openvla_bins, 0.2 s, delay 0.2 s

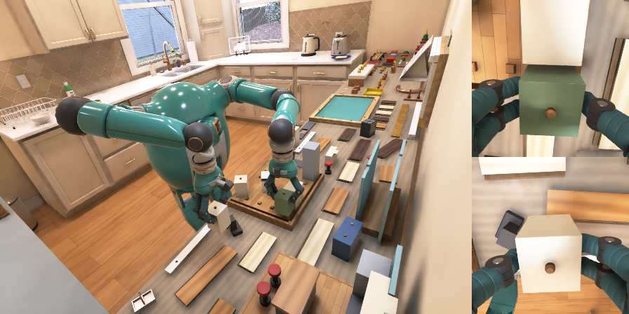R -57 154 695, 14 85 50, -58 48 -66, 43, tips 0 -30 145, 12 29 147, -12 29 146. L 158 129 794, 14 86 50, 81 19 -55, 43, tips 0 30 145, 12 -29 147, -12 -30 147. Base. Camera 639, -13 -85 -51

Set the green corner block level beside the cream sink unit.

128 128 128 128 128 128 55 128 128 128 128 128 128 128 128 128 129 130 130 128 128 128 55 128 128 128 128 128 128 128 128 128 128 128 128
